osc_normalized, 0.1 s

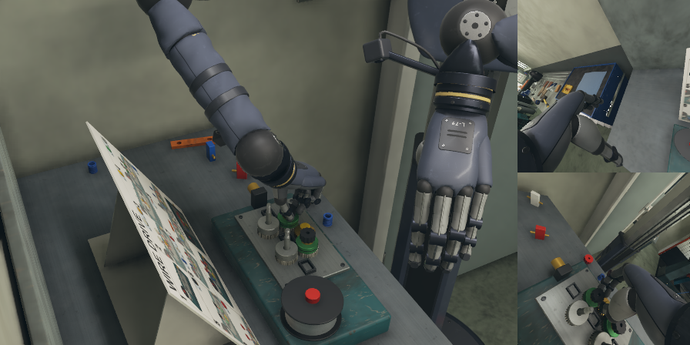R 229 -286 974, 0 1 -100, -89 45 1, 13, tips 9 33 123, 23 66 125, 5 58 122, -10 43 56, -22 41 51. L 504 -76 1238, 0 0 -100, -100 0 0, 96, tips 15 12 123, 21 -106 124, 4 -106 125, -13 -107 122, -28 -104 102. Camera 1074 -126 1739, -76 -20 -62, -26 97 0

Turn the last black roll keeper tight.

[0.000, 0.000, 0.000, -0.002, 0.000, 0.021, 0.62, -0.001, -0.011, -0.001, -0.003, 0.009, 0.000, 0.000, 0.011, 0.000, 0.000, 0.000, 0.000, 0.000, 0.000, 0.000, 0.000, 0.000, 0.000, 0.000, 0.000, 0.000, -1.00, 0.000, 0.000, 0.000, 0.000, 0.000, 0.000, 0.000, 0.000, 0.000, 0.000, 0.000, 0.000, 0.000, 0.000, 0.000]
